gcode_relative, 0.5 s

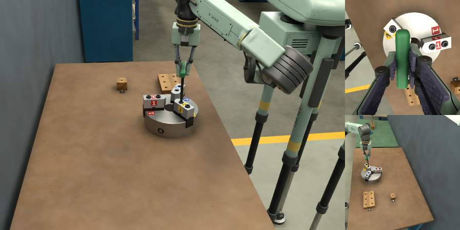R 523 41 1062, 0 0 -100, 97 -25 0, 17. Base. Camera 745 1013 1544, -16 -82 -55, -99 16 5

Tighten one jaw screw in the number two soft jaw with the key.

G91 G1 X-1.0 Y-0.4 Z-0.1 A0.4 B-0.2 C-63.1 S0.0
